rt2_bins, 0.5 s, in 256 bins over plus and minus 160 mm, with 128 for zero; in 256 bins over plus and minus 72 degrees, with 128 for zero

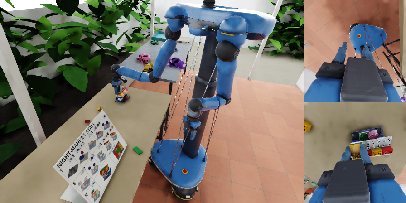R 375 -527 98, 0 0 -100, -79 -61 0, 30. L 261 230 146, 0 0 -100, 0 -100 0, 50. Base. Camera 929 722 898, -50 -67 -55, -82 58 5

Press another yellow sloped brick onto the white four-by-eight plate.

0 126 129 116 128 128 128 254 128 128 128 128 128 128 120 128 128 128
